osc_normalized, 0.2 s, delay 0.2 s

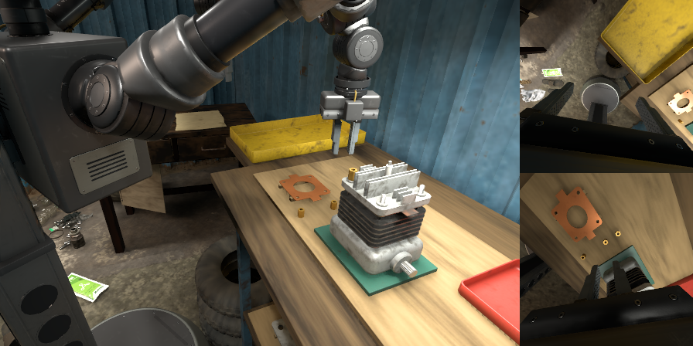R 425 -464 1024, 0 0 -100, 61 -80 1, 23. L 551 48 1102, 0 0 -100, 0 -100 0, 110. Camera -173 -690 1297, 70 53 -48, 61 -79 0

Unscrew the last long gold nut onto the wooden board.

[-0.203, -0.132, 0.036, 0.007, 0.005, -0.595, 0.58, 0.000, 0.000, 0.000, 0.000, 0.000, 0.000, -1.00]
